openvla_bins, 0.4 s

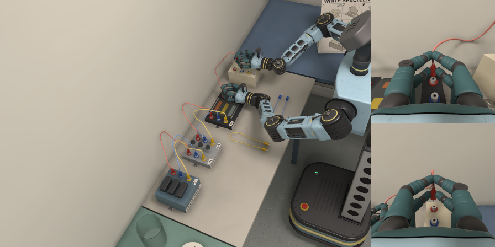R 273 -345 2094, -87 -27 40, 46 -73 51, 0, tips 19 -3 130, 19 5 132, -19 11 130, -19 -10 130. L 201 -178 2102, -84 -33 43, 52 -70 48, 0, tips 19 3 131, 19 -6 132, -19 -10 130, -19 11 131. Base. Camera 1615, -13 -62 -77

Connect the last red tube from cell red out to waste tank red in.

128 128 128 128 128 128 0 128 128 128 128 128 128 128 128 128 128 128 128 130 131 131 128 127 127 0 128 128 128 128 128 128 128 128 128 128 128 128 128 128 128
